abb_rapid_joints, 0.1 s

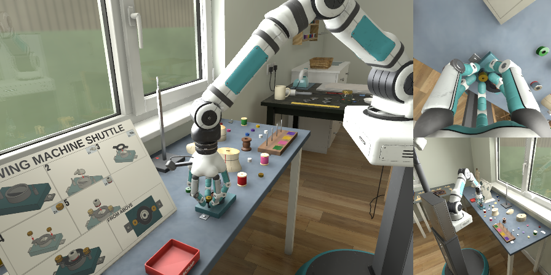R joints -26 45 92 0 44 147, 586 259 50, 0 0 -100, -50 -86 0, 30, tips 0 -21 146, 21 -6 147, 14 14 145, -17 22 147, -21 -6 147. Torso joints 637. Base. Camera 432 965 506, 20 -92 -35, -98 -20 -3
MoveAbsJ [-26.3,44.7,91.6,-0.3,43.5,146.7], vmax, fine, tool0;
g_MoveTo 30.0;
Set_thumb [0.0,-20.7,146.4];
Set_index [21.0,-6.4,146.7];
Set_middle [14.5,13.9,144.7];
Set_ring [-17.0,22.5,146.5];
Set_little [-20.5,-6.3,146.7];
Set_torso [637.3];
Set_base [0.0,0.0,0.0];

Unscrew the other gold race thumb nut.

MoveAbsJ [-26.2,44.7,91.8,-0.2,43.5,146.4], vmax, fine, tool0;
g_MoveTo 24.6;
Set_thumb [0.0,-16.7,146.4];
Set_index [16.0,-5.4,146.7];
Set_middle [10.5,15.9,146.7];
Set_ring [-14.0,18.5,146.5];
Set_little [-15.5,-5.4,146.7];
Set_base [-0.1,0.0,0.0];
